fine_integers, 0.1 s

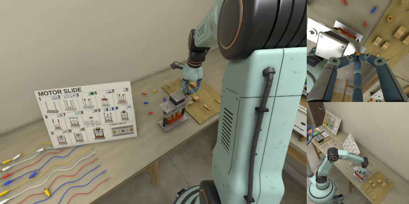R 379 -258 206, 0 0 -100, -2 -100 0, 6, tips 0 -12 146, 11 5 146, -9 4 146. Base. Camera 38 167 696, 56 -37 -74, -55 -84 0
37852,-25820,20600,31404,-293,-78,600,0,-1205,14632,1051,504,14637,-851,370,14587,0,0,0

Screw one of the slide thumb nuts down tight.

37843,-25819,20500,30786,6384,-188,650,0,-1213,14605,1032,565,14707,-845,355,14589,7,11,0
